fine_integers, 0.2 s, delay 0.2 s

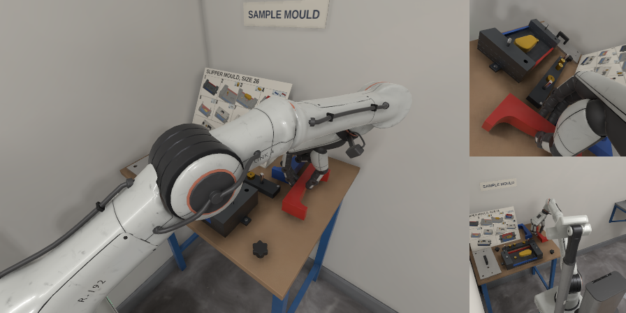R 715 -105 59, 0 -1 -100, -11 99 -1, 22, tips 21 43 176, 34 86 178, 9 85 178, -14 60 80, -31 59 73. Base. Camera 226 -292 525, 60 54 -59, 64 -77 -6
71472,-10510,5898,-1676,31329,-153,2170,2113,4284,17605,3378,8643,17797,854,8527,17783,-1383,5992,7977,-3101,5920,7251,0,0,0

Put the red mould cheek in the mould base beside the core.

69822,-7457,11991,1635,31279,-175,661,2411,7201,16616,3126,7092,17274,783,7185,17205,-1484,6173,7887,-3049,5918,7239,-6,0,1
